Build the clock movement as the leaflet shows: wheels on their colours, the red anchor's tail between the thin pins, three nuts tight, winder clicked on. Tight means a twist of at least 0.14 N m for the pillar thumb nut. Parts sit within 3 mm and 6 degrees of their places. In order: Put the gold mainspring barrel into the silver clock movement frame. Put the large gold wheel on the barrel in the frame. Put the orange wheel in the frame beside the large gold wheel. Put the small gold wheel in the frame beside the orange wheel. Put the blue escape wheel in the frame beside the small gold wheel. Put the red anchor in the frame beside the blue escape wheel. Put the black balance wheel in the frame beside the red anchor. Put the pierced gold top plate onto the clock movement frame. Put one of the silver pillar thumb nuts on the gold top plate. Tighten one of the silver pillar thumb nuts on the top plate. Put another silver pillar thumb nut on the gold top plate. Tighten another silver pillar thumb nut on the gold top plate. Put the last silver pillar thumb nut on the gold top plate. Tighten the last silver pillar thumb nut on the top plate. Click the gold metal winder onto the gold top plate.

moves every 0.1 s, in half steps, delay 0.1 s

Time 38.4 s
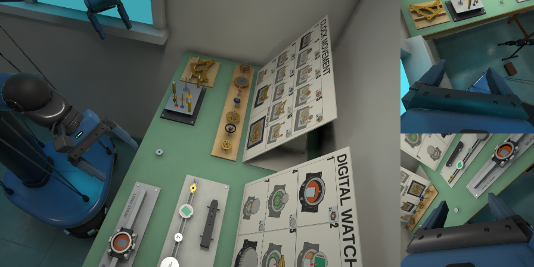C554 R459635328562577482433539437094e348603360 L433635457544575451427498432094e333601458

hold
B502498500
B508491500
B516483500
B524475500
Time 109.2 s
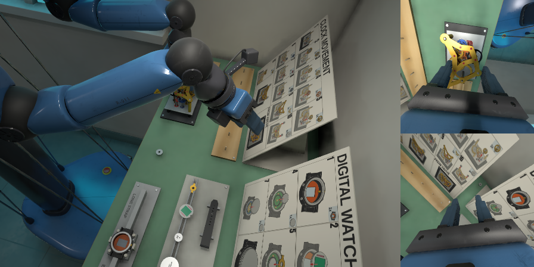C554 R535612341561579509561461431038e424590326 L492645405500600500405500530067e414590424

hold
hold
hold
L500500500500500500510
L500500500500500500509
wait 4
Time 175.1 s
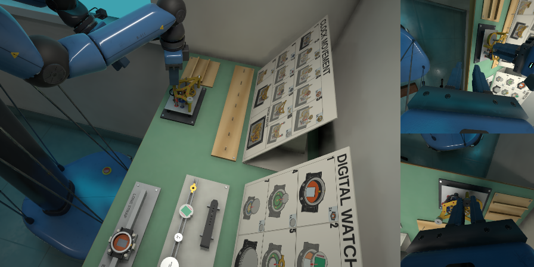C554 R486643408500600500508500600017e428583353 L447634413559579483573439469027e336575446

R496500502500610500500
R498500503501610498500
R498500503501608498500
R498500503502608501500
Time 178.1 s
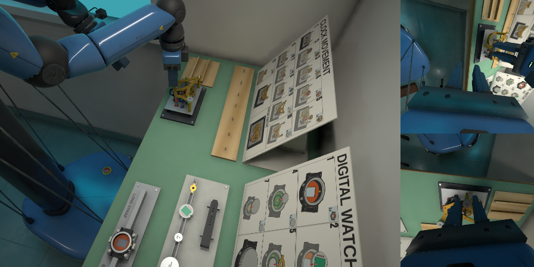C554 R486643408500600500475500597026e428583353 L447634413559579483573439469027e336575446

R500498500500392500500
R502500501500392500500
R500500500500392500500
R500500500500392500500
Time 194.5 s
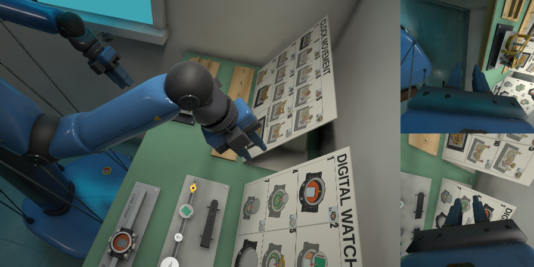C554 R536617326562579501574441532027e429608323 L447658413559579483573439469027e337596445

R500536500e503540500 L500536500e500540500
R500540500e500540500 L498540499e500540500
R498538499e500540500 L500540500e500540500
R497540500e500540500 L500540500e498540499
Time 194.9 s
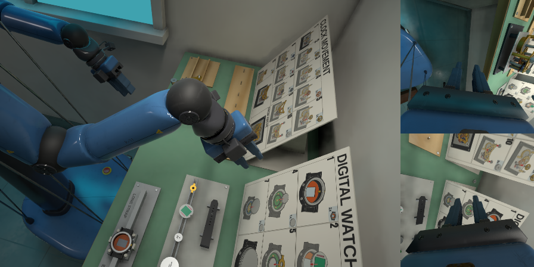C554 R536625325562579501574441532027e429617323 L447665413559579483573439469027e337605445

R499540502e500540500 L500540500e498540499
R500538500e503538500 L500538500e500538500
R500530500e506538499 L500530500e497538500
R500518500e507530501 L500518500e497530500
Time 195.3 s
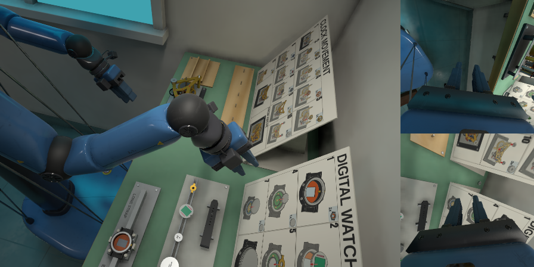C554 R535633326562579502574441532027e430626323 L447673413559579483573439469027e336613445

R500506500
hold
hold
hold
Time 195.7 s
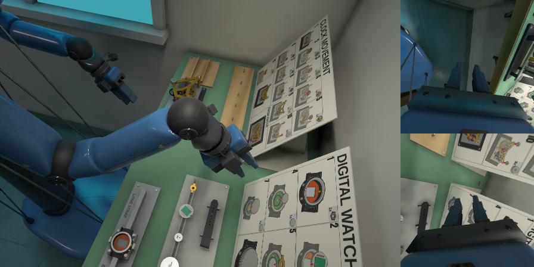C554 R536634326562579501574441532027e430627323 L447674413559579483573439469027e336615445

hold
R506500505490486500483
R512500507476470499500
R514500508456452498500
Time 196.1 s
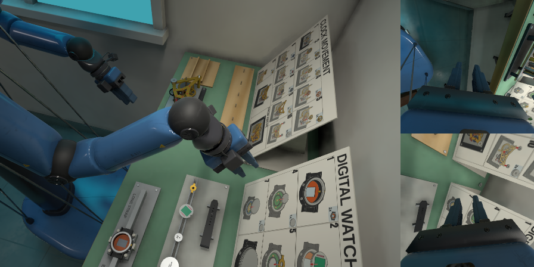C554 R537634326562578501570444545027e431627323 L447674413559579483573439469027e336615445

R512500507441434497500
R511500506434426496500
R512498504431424497500
R513498506430426498500
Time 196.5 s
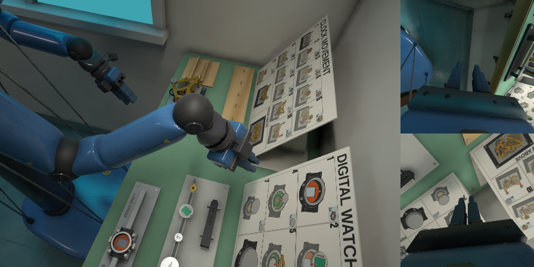C554 R540634328564576497524484596010e432627325 L447674413559579483573439469027e336615445

R512498507430426501500
R511500506429424503500
R511500506429424503500
R511500506426426503500
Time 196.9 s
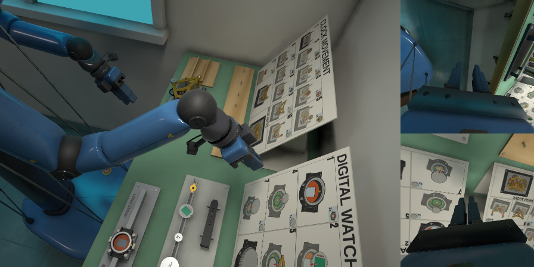C554 R543634329566575493468536588010e433626326 L447674413559579483573439469027e336615445

R512500507426428503500
R512500507428428504500
R511498506427428506500
R511498506425428507500
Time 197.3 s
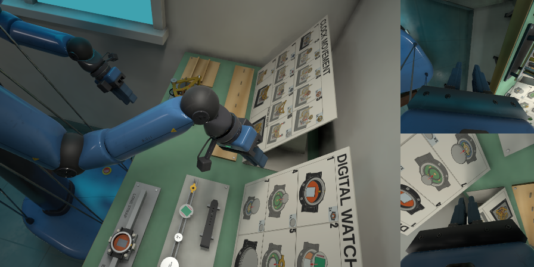C554 R545633331568572489432568528010e434626327 L447674413559579483573439469027e336615445

R512500507427428509500
R512498507426428510500
R511498506424430509500
R511500506424430509500
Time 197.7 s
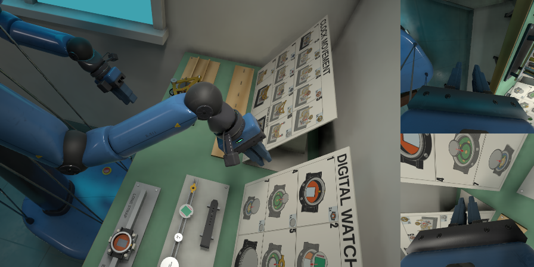C554 R548633332570570486433557452010e435625328 L447674413559579483573439469027e336615445

R511502506425432512500
R515500504423432513500
R518506504426434513500
R534520502444450510500
